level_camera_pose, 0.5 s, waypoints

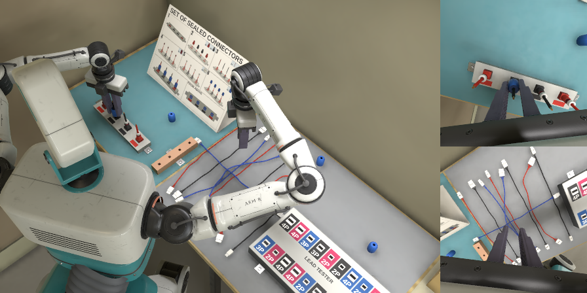R 65 1084 807, 0 100 0, 9 0 -100, 24. L -363 1224 1038, 0 100 0, 93 0 -37, 24. Base. Camera 1278, 0 81 59, 100 0 0
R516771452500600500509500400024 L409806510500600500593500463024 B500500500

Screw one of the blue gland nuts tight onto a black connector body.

L409806510500600500514500401016
